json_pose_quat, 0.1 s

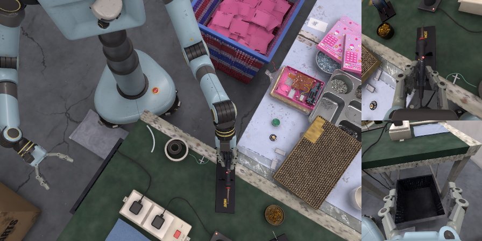R 545 -307 734, 68 54 -50, 60 -80 -3, 104. L 671 321 814, 61 0 -79, -30 -93 -23, 18. Camera 789 122 1848, -30 7 -95, 24 97 -1
{"right": {"position": [0.545, -0.307, 0.734], "rotation": [0.173, -0.822, -0.268, -0.472], "gripper": 0.104}, "left": {"position": [0.671, 0.321, 0.814], "rotation": [0.061, -0.928, 0.181, -0.319], "gripper": 0.018}}

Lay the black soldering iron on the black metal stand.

{"left": {"position": [0.675, 0.320, 0.794], "rotation": [0.063, -0.928, 0.181, -0.320], "gripper": 0.000}}
